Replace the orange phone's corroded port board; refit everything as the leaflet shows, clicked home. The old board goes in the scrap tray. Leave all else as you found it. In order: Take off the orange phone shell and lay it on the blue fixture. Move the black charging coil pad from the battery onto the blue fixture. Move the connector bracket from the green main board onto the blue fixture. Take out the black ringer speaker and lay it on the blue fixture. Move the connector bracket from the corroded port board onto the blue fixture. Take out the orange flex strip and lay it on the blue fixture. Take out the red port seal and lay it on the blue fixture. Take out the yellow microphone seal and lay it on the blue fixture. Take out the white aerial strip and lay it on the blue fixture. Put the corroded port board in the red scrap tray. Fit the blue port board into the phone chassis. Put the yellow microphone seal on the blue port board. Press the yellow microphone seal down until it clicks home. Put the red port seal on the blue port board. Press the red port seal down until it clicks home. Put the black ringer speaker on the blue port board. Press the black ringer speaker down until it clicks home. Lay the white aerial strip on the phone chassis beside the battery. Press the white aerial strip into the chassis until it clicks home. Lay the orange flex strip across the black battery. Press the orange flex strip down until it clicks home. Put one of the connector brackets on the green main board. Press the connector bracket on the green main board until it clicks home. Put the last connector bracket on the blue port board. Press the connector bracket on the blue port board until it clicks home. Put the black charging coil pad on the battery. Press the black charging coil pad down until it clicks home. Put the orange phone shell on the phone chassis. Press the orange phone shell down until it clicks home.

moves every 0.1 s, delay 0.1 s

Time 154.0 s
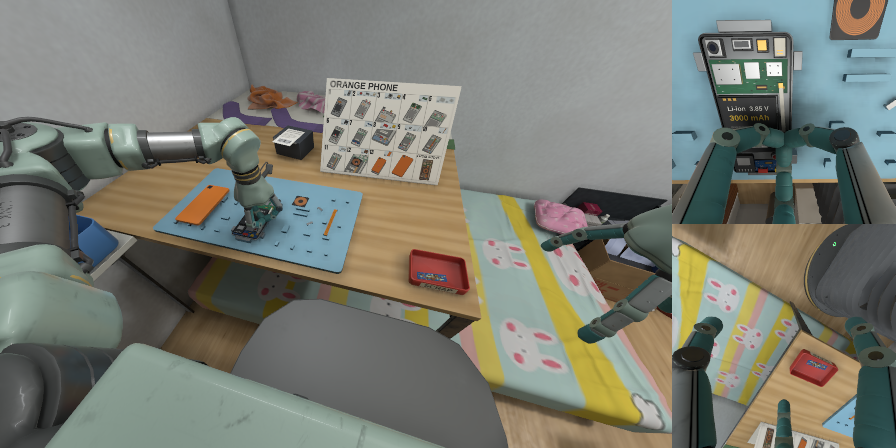C549 R595575285500600500403500525142t500418647i571541647m429541647e642534237 L449617357500600500597500526000t500508633i506496634m493496633e391545318

L500505501
L500506500
L500508500
L500510500
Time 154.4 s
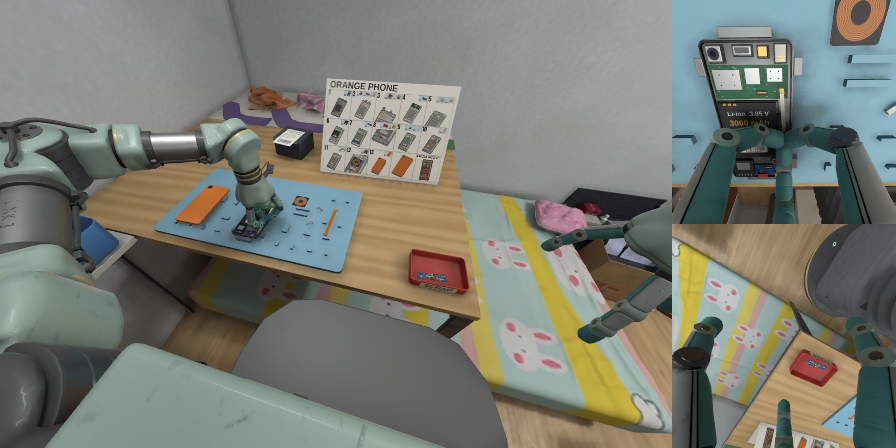C549 R595575285500600500403500525142t500418647i571541647m429541647e642534238 L449618358500600501596499526000t500507633i506496633m493496633e392545318

L499511499
L499510499t500495497i493505495m507504495
L499508499t500493496i490507493m511506493
L499504499i490507493
